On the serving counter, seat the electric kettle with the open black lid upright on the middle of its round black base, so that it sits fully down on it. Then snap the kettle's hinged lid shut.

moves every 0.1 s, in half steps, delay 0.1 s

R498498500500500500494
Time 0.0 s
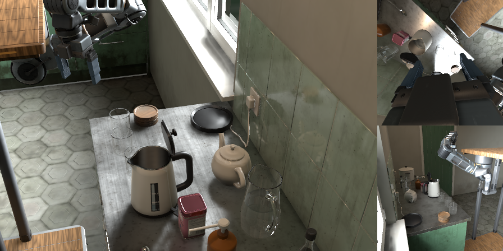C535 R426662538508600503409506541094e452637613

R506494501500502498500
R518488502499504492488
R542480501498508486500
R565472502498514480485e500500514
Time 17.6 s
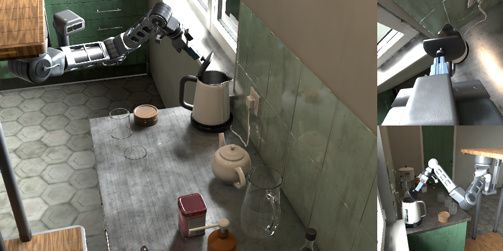C535 R513704656559579515495523403003e422714689

R575516487e530472484
R569524487
R559526489
R543524491
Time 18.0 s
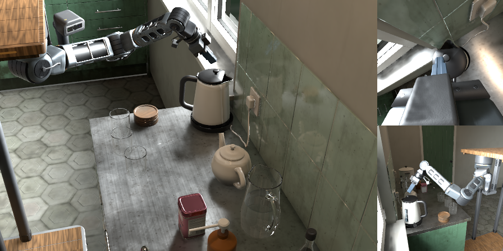C535 R529708654559579515495522403000e428707687

R526524495502500498500
R512524497
R504526498
R500520498
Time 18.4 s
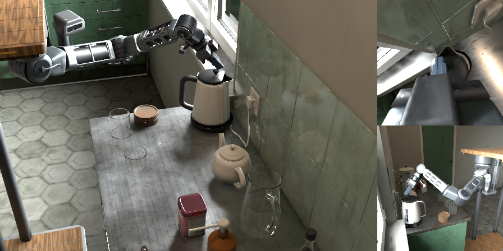C535 R534714653560579516495523403000e431709684

R500522498
R498520498
hold
hold
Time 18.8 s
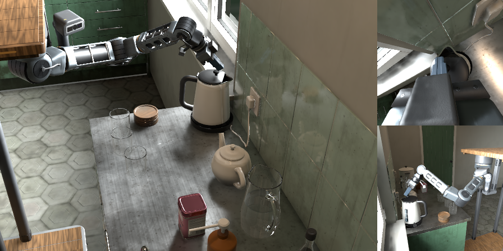C535 R534714653561577516496524403000e430711684

R496508497499500504510
R496496497499500504533
R489474493
R479450493499500504540e505464505
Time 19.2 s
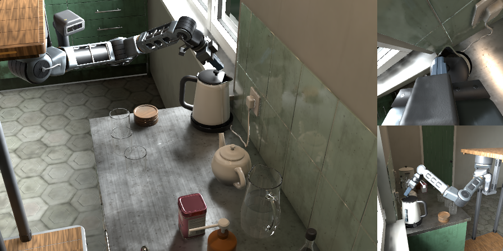C535 R534714653561578516496523403000e430711684

R463438491498500502540
R448440486500500500540
R437446482500500500540
R433448482500500500540e481466523
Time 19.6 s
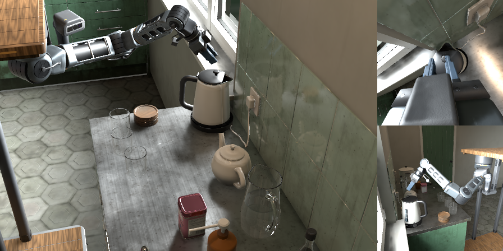C535 R526702651560578516495523403032e430705686

R433452482500500500540e473452530
R437456484500500502540e479458523
R454466488500500502540e489476511
R468476490e491488509
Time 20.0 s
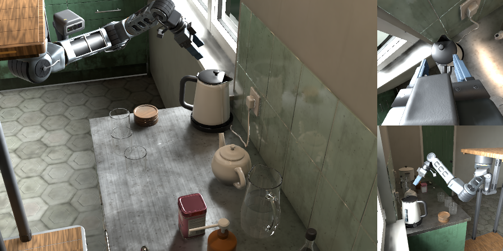C535 R513693648560579516495523403068e425697691

hold
R494494497
hold
hold
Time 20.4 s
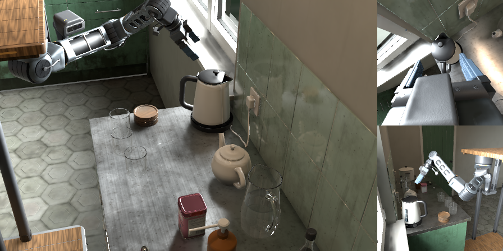C535 R510692647559579516495523403094e424695692

hold
hold
R498496498
R496494497
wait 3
R497506494498498500460
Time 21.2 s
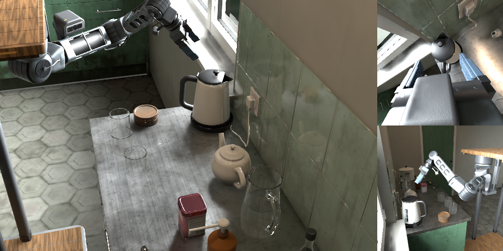C535 R510691647559579516495523403094e424695692

R495516491496494499460
R490534483494488499460e494512503
R485548478492482501500e493502505
R483558476490478501460e493500505
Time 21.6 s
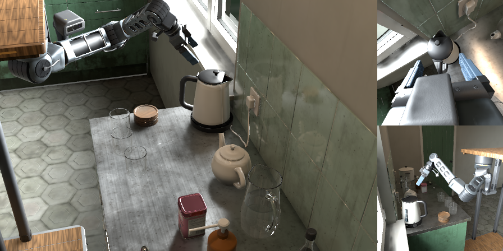C535 R509697645559579517502520402087e424697692

R482562472490478501460e491502507
R480564472490476501460e496502502
R480564472490476501460e500504500
R483566476490478499460e503530494
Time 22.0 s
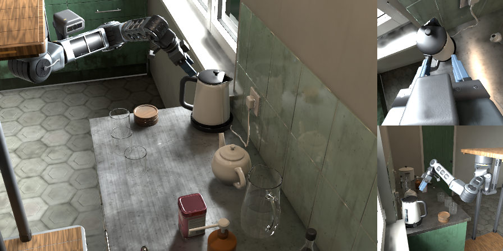C535 R505711639554581521519512403051e422697693

R486564482490478499460e504558487
R491568491490480501462e500562488
R496568502492482501500e493560491
R500568514492484501500e488576485
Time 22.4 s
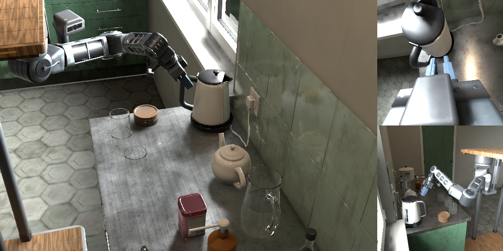C535 R503726637551583523533505406015e423706691

R502566518492484501500e485598476
R504562520494486501500e485592474
R508552519496490500500e484566482
R511538521498494500500e486546486
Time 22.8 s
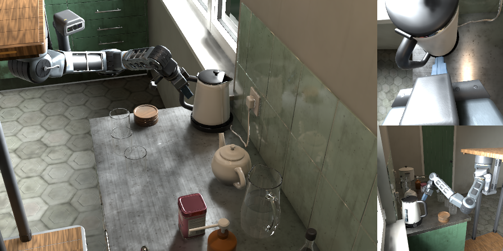C535 R504740641548585524544501410000e420724687

R512524517500496500500e491528491
R513516510
R513508506
R510502503
